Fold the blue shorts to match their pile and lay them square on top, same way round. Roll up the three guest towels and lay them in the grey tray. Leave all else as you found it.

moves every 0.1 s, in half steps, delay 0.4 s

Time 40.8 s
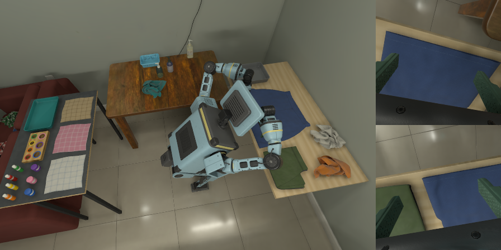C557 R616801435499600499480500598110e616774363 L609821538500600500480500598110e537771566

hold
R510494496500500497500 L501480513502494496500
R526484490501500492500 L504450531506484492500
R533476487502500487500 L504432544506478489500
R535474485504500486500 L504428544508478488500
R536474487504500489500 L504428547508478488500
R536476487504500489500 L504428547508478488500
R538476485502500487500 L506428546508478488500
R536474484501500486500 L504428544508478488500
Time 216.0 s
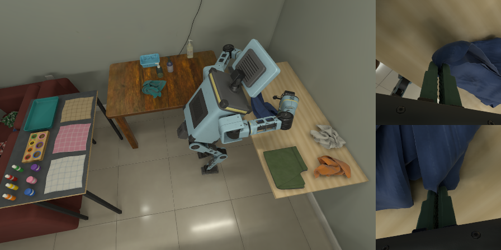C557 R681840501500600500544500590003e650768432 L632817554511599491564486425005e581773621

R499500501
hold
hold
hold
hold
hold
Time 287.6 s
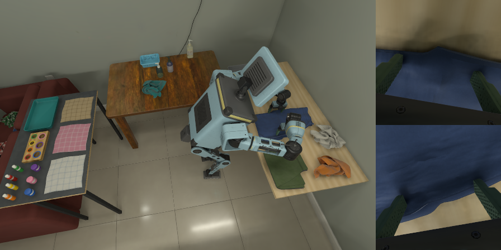C557 R680847453500600500600500505099e650778382 L676846506500600500600500506099e634788570

hold
hold
hold
R500500500
R499500499
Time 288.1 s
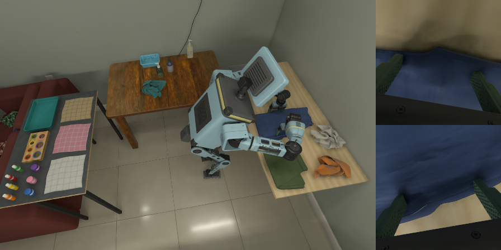C557 R680847453500600500600500506099e650779382 L676846506500600500600500506099e633789570

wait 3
R500502500 L500502500
R500504500 L500506500
R500508500 L500510500
R500508500 L500510500
R500506500 L500510500
R500506500 L500510500
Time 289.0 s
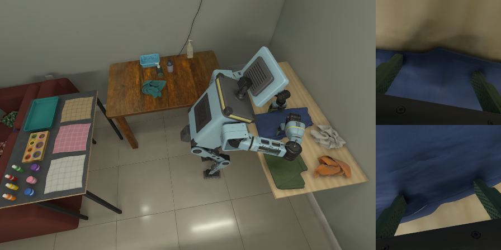C557 R680847452500600500600500506099e650779382 L676847506500600500600500506099e633789570

L500512500
R500504500
R503506500
R503508500
hold
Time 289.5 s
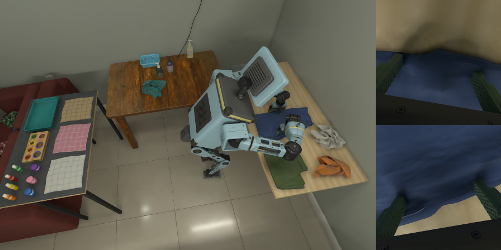C557 R679849452500600500600500506099e650779382 L676848506501600500600499506099e633790570

R500508500
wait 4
R501508499500500500495 L500510500500500500494
hold
hold
hold
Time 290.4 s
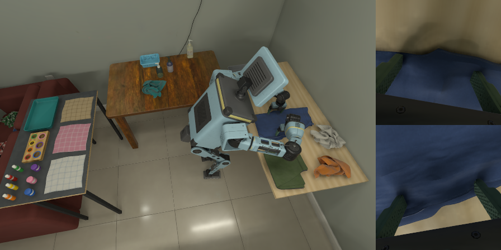C557 R679849452500600500600500506098e650780382 L676848506500600500600500506099e633790570

R501510499500500497494 L501510501501500501494
hold
R501508499500500500493 L501508501500500500493
L499510501
R503508500499500499494 L499510501500500500494
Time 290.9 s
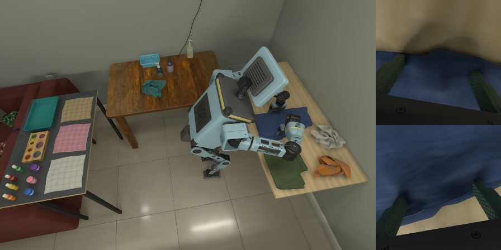C557 R679849452499600500600501506089e650780382 L676849506500600500600500506089e633790570

hold
R501510499499500499494 L501510501501500501494
hold
R501508499500500500494 L501510501500500500494
hold
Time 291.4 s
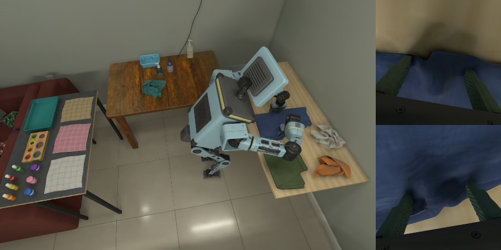C557 R679849452499600500600501506077e650780382 L676849506500600499600500506077e633790570

R503508500500502497494 L500510503501500501494
hold
R501510499500500500494 L500510500500500500493
hold
R501508499499500499493 L500510503501500501494
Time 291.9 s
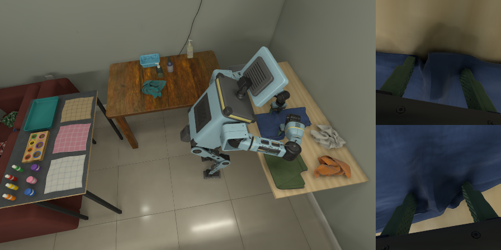C557 R679849452499600500600501506061e650780382 L676849506500600499600500506062e633790570

hold
R501510499500500500494 L501512501501498501494
hold
R501508499499500499494 L499510501500500500494
hold
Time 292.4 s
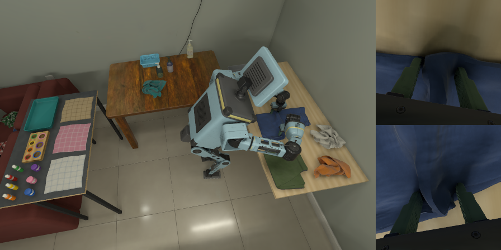C557 R679849453500600500600500506049e650780382 L676849506500600500600500505050e633790570

R503510500500500500494 L499512501501500501494
hold
R501508499500500500493 L500510503501500501493
hold
R501510499499500499494 L500512500500500500494
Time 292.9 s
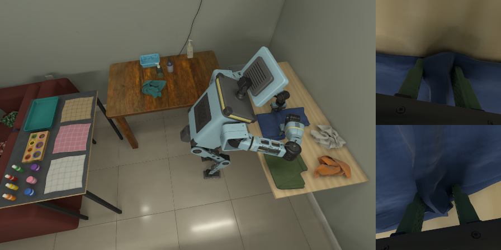C557 R679849453500600500600500506034e650780382 L676849506501600499600499506034e633790570

hold
R501508499500500500492 L499510501501500501493
hold
R501510499500500500493 L501512501500500503492
hold
